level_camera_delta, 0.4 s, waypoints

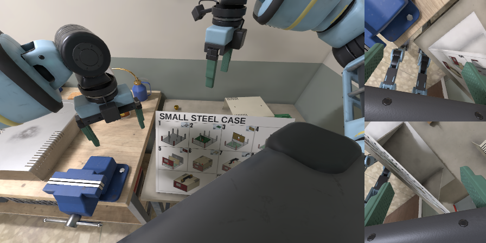R 99 196 386, 1 100 1, 54 -1 84, 93. L -168 299 262, 0 100 0, 86 0 51, 110. Base. Camera 566, 0 70 71, 100 0 0

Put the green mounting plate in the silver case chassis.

R626571553499479491451 L500500500 B500500500
